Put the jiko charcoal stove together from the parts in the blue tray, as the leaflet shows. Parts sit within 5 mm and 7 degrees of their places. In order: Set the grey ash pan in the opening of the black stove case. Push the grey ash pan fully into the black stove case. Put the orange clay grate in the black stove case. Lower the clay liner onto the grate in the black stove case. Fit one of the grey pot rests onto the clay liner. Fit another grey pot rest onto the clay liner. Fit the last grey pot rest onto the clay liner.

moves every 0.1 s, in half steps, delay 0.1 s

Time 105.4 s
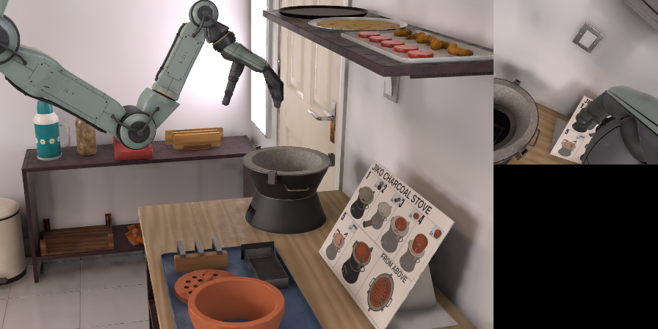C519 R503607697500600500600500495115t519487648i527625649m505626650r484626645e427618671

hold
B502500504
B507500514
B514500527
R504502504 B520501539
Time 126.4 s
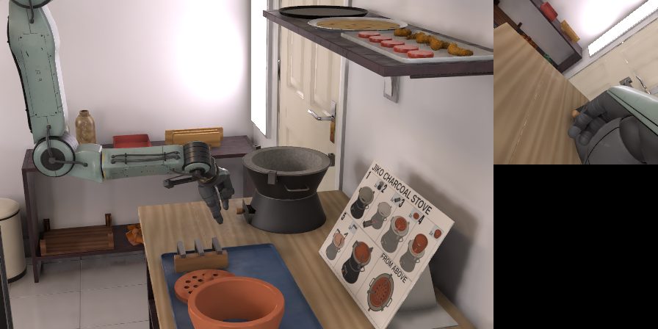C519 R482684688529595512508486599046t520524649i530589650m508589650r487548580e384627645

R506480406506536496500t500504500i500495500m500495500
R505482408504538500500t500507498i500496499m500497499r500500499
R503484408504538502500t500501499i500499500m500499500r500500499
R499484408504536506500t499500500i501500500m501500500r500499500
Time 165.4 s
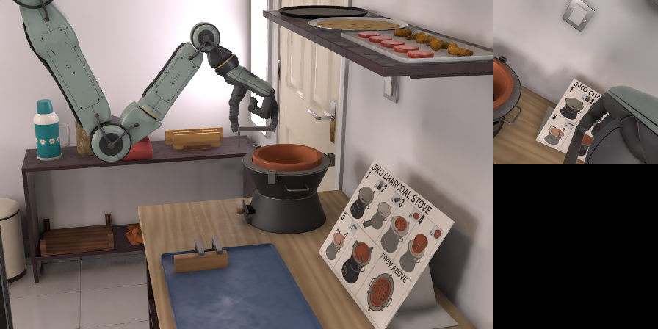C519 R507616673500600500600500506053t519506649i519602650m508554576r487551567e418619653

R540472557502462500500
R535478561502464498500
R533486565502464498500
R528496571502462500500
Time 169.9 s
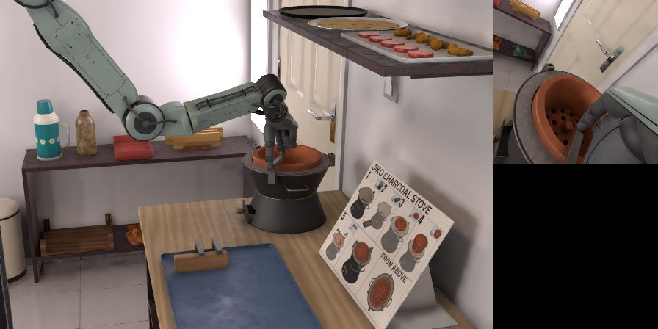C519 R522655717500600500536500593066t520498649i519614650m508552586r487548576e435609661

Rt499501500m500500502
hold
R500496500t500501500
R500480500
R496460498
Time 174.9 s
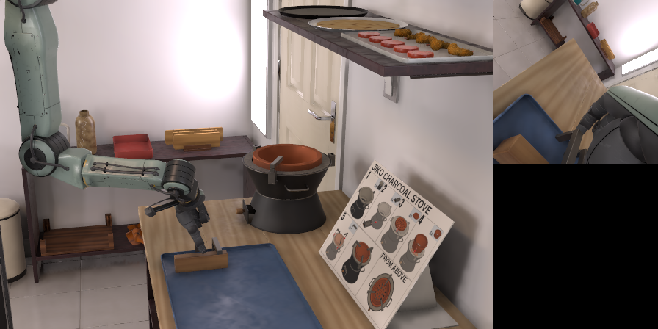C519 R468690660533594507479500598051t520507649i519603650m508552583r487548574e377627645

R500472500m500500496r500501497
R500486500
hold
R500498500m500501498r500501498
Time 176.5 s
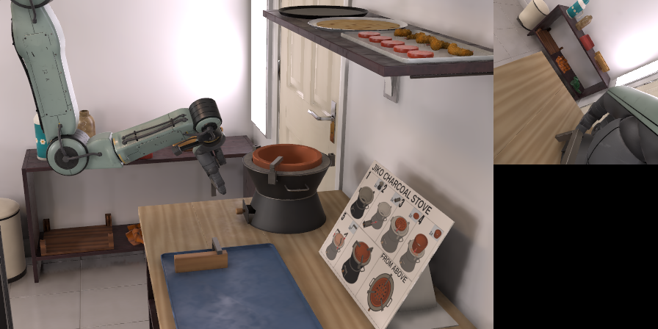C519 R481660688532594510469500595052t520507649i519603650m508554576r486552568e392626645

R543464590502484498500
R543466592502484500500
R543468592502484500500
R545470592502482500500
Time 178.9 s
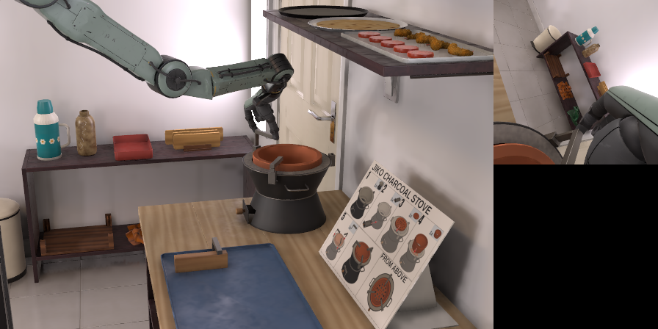C519 R514648761525595520437500577052t520507649i519603650m508554576r486552568e449588685

R500504500
hold
hold
hold
R498512498
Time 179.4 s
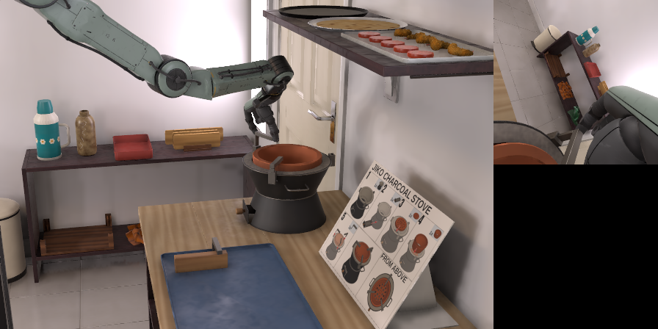C519 R514649761525595520437500577052t520507649i519603650m508554576r486552568e449588685

R500524498
R500528500
R500524500t501529497i503471497
R498514498t500510500i501490500
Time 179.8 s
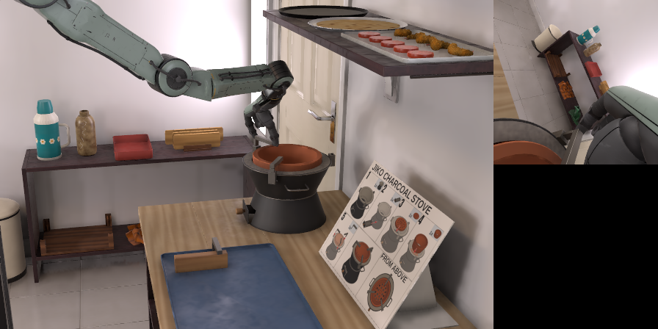C519 R514653761525595520437500578052t520507649i519603650m508554576r486552568e450587685

Rt500499500i500501500
R500498500
Rt500499500
Ri499500500
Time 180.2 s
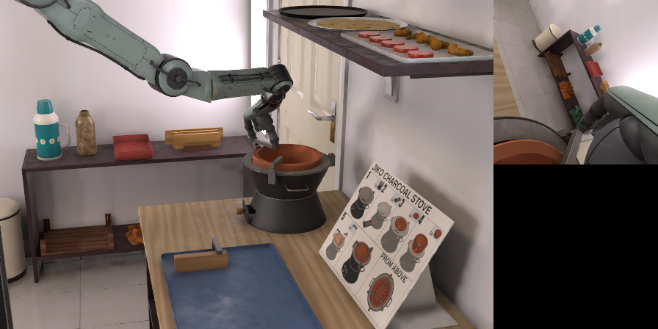C519 R514655761525595520437500578055t520505649i520606650m508554576r486552568e450587685

Rt500498500i500502500
Rt500494500i500508500m500499504r500499503
Rt500493500i500508500m500498508r500499506
Rt500496500m500499510r500499506
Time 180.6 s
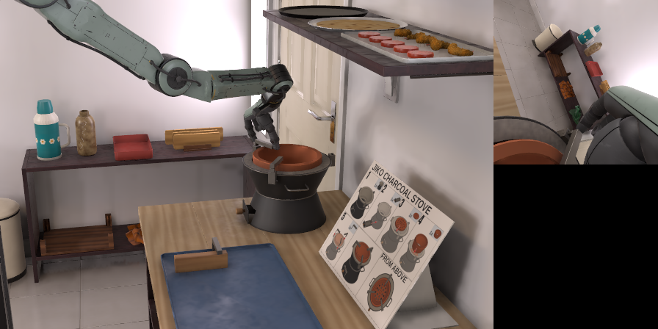C519 R514655761525595520437500578057t520503649i519607650m508554576r486552568e450587685

Ri500501500m500500507r500499506
Rt500501500m500501506r501499505
Rr501498505
hold
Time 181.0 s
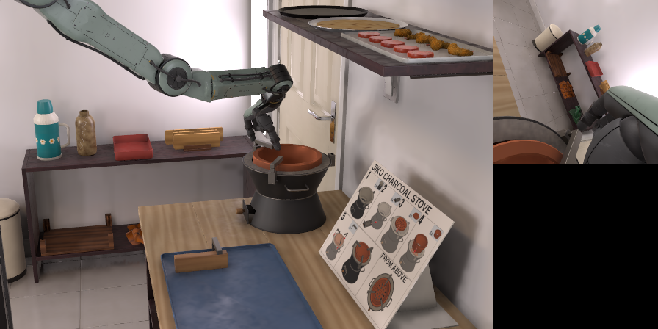C519 R514655761525595520437500577065t520498649i519614650m508552587r486550576e450587685

Rm500500501r500499502
R500496500
R500480500
R498462496
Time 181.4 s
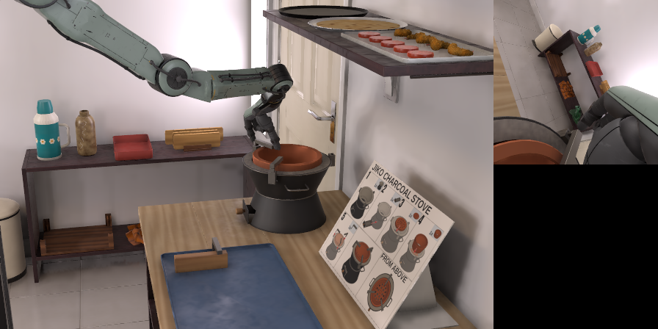C519 R514655761525595520437500577065t520499649i519614650m508553589r487548580e450587685

R492454477
R487452461
R480460444500500502500
R474478426498504502500
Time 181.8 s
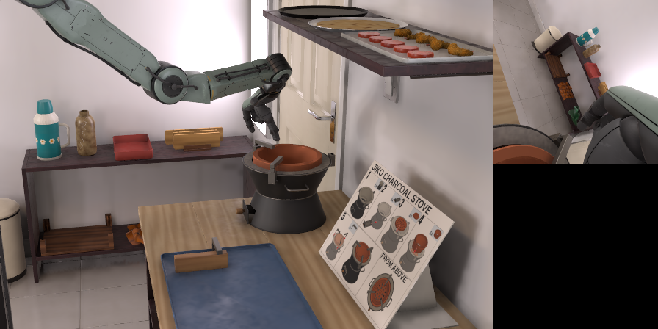C519 R513645756526594520437500578065t520499649i519614650m508552589r487548580e447593682

R469498411498508502500
R466510405500510502500
R464518401502512500500
R464524399504514498500
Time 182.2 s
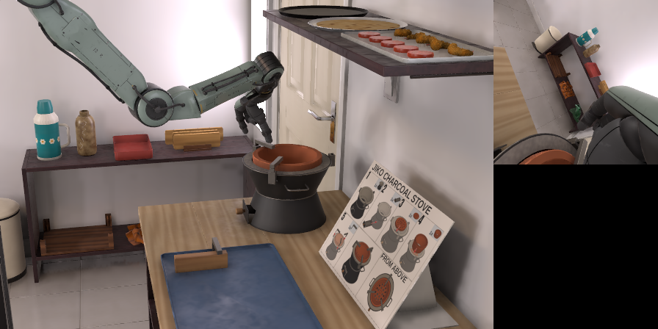C519 R507643738526595519441500581065t520499649i519614650m508552589r487548580e437605670

R464528401504516496500t500499500i500501500
R464532403504516494500
R464534405504516496500
R466538405500516500500
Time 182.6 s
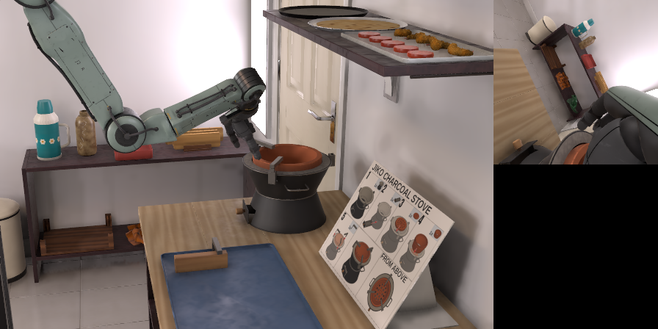C519 R499649716532593519451499587066t519498649i519615650m508552589r487548580e421617657

R468540405496516506500
R469542407493516513500
R473544412490516521500t500501500i500499500
R476542420488514529500t500499500i500501500
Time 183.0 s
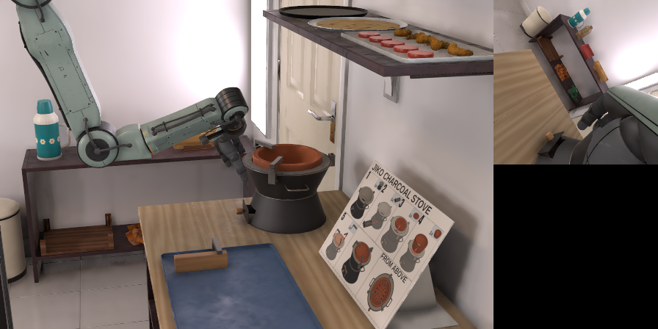C519 R491657695530594515462498592067t519498649i519615650m508552589r487548580e408623648

R480542428485512533500
R483542434485512533500t500499500i500501500
R485544439487512535500t500501500i500499500
R487546443489510535500t500501500
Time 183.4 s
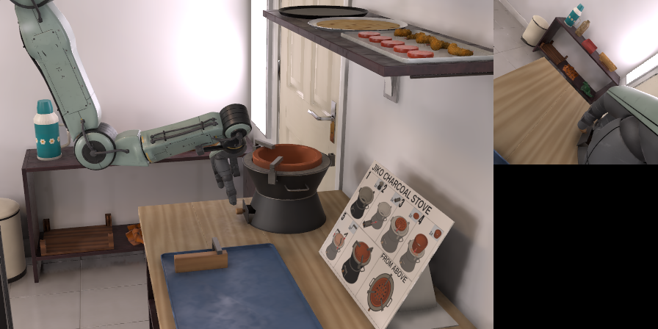C519 R486667678509600504471499596068t519497649i519616650m508552589r487548580e409623645

R488552445489508531500
R486564451492506523500
R487568459495504516500
R492554475
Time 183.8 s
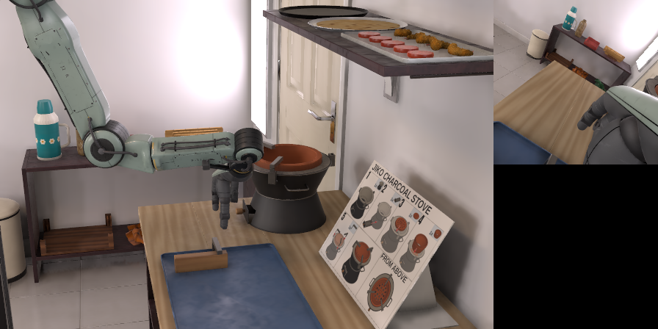C519 R482679666486599497478499598066t520498649i519614650m508552589r487548580e416620642

R497536490
R498518498
hold
hold
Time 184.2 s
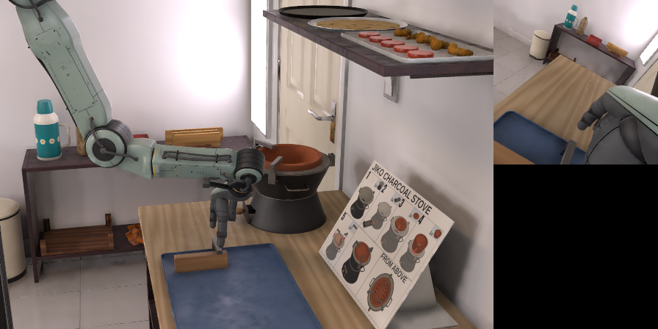C519 R480688662482598496479500598066t520498649i519614650m508552589r487548580e417620641

hold
R502518502
R502536502500502500500
R502540502
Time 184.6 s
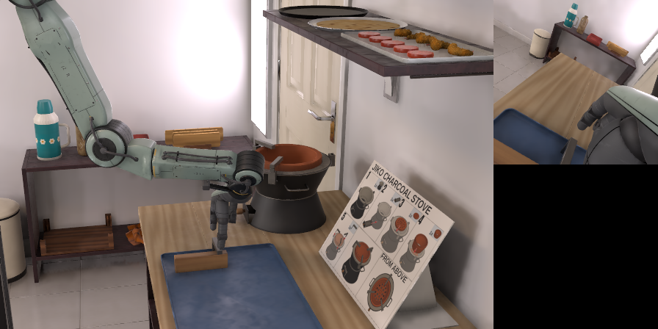C519 R481690663483598496479500598066t520498649i519614650m508552589r487548580e417620642

R500534500
R500518500
R500504500500500498500
hold
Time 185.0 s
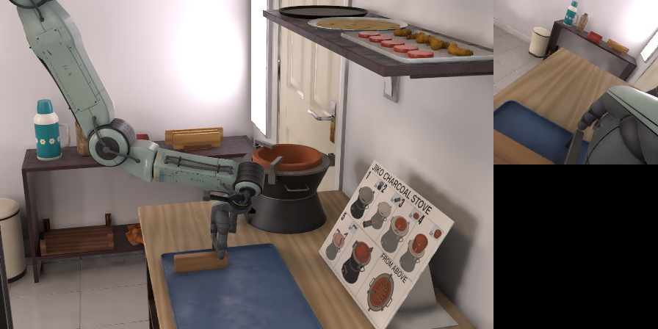C519 R481696663483598496479500598066t520498649i519614650m508552589r487548580e419619641

Ri500499500
Rt500504500i500496500
Rt500508500i500493500
Rt500510500i500491500
Rt500510500i500490500
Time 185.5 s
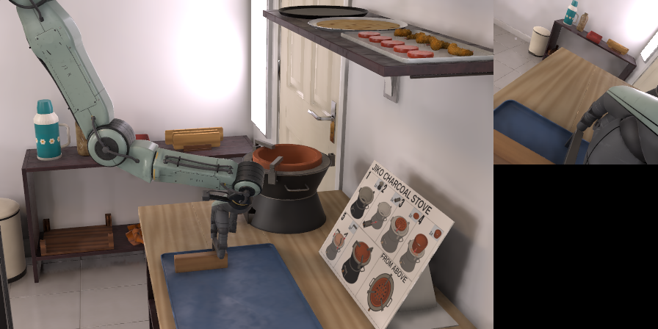C519 R481696663483599497479500598060t520502649i519610650m508552589r487548580e419619641

Rt500501500i501498500
Rt500514500i501486500m500500498r500500498
Rt502529498i503471498m500500496r500500496
R500498500t502538496i503464496
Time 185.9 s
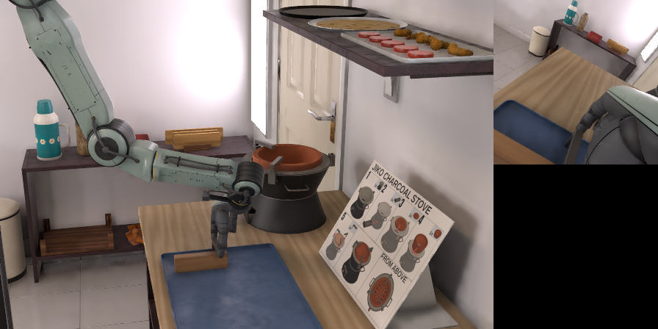C519 R481696663483599496479500598052t519507649i520605650m508553588r487548579e419619641

R500486500m500500496r500500496
R500472500t502539494i503462494m500500496r500500497
R500458500i504462494m500500496r500500497
R498450500m500500496r500501497
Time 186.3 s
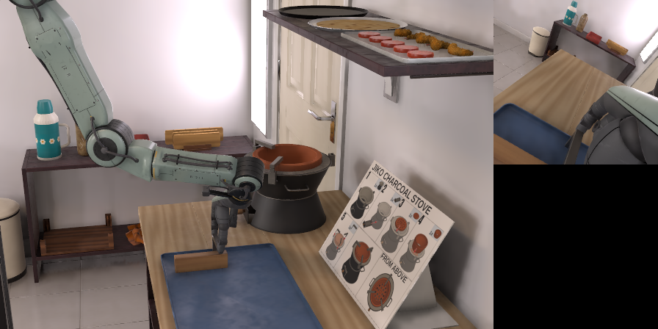C519 R481692663483599496479500598051t520508649i519604650m508553583r487548574e418620642

R498456500m500500496r500501497
R500470500
R502484500m500500497r500501497
hold
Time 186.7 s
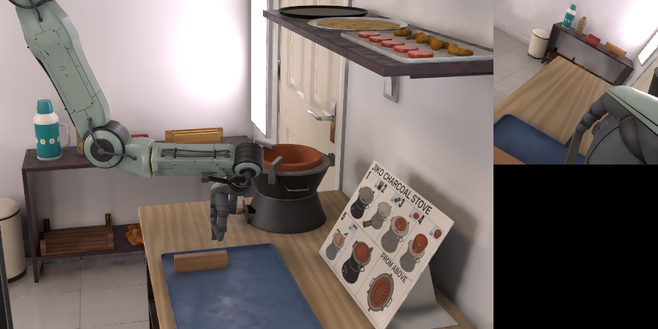C519 R481684663483599496479500598051t520508649i520604650m508553578r487549570e416620642

Rm500501498r500501498
hold
R500496500r500502499
R506480500500506500500
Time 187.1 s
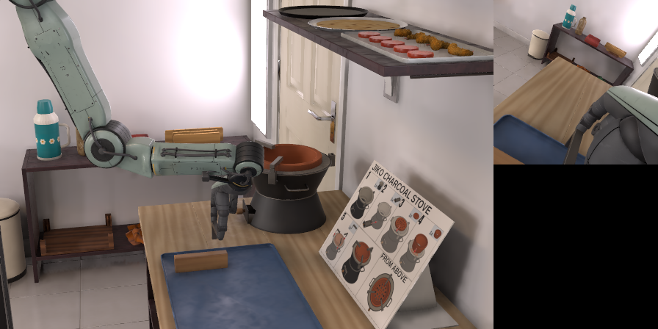C519 R481684663483599496479500598051t520508649i520604650m508554576r487551568e416620642

R518460501500512500500
R544446504500520500500
R570440508500528500500
R585442515502532502500
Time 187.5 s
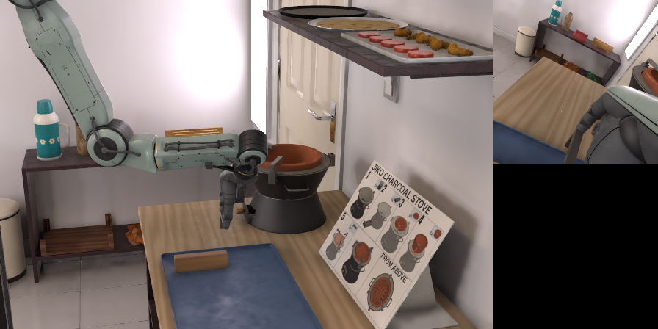C519 R488674663483599498491500600051t520508649i520604650m508554576r487552567e418619641

R590448523502536502500
R592452529500538500500
R589456535500538498500
R587460541500538498500
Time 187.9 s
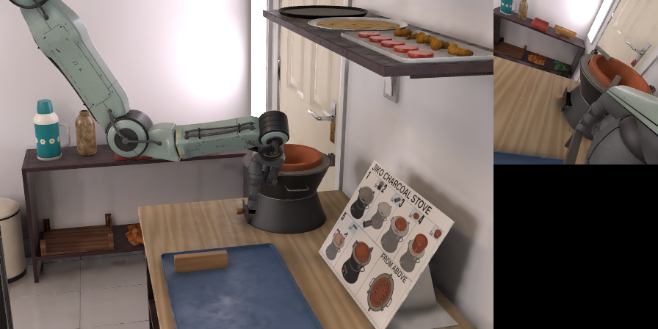C519 R508663669482598503519500598051t519508649i520604650m508554576r487552567e430614641

R583466545500538498500
R578468550500538498500
R574470554500538498500
R571470560500538498500
